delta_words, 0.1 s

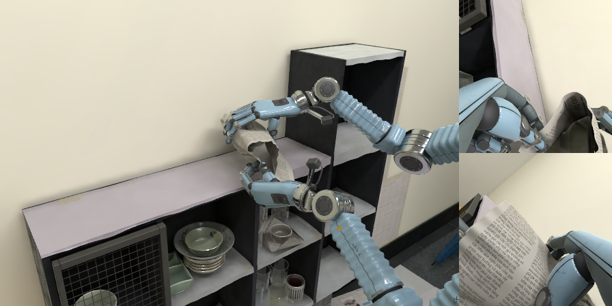R 59 398 995, -29 95 14, -94 -25 -25, 103, tips 16 28 127, 25 152 128, 6 143 128, -11 154 123, -28 146 106. L 79 430 899, 7 -22 97, 93 -35 -14, 0, tips 15 -81 125, 22 -92 127, 6 -89 127, -10 -64 58, -22 -63 51. Camera 1091, 0 40 92, 100 -1 0

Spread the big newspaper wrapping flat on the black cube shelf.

R right 0 close 15t500506501i500497501m500494500r500500500l500498501 L left 8 down 6 near 4 tipnear 4 ccw 1 tipleft 8 open 1t504477490i499514495m500511495r499500500l501500500
